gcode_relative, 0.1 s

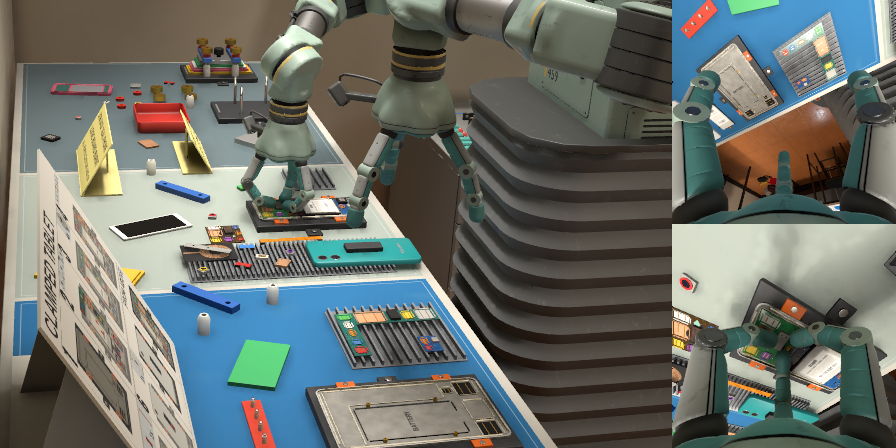R 460 -216 15, 3 0 -100, -100 -1 -3, 17, tips 0 -17 130, 15 7 130, -14 7 130. L 409 262 220, 0 0 -100, 0 -100 0, 142, tips 0 82 147, 71 -41 147, -71 -41 147. Base. Camera 786 1410 696, -23 -89 -39, -97 22 6

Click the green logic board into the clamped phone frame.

T1 G91 G1 X0.4 Y-0.2 Z0.7 A0.0 B0.0 C0.0 S16.2
T1 M100 (thumb) 0.0 -1.6 -0.5
T1 M100 (index) 1.9 0.3 -0.4
T1 M100 (middle) -1.9 0.3 -0.4
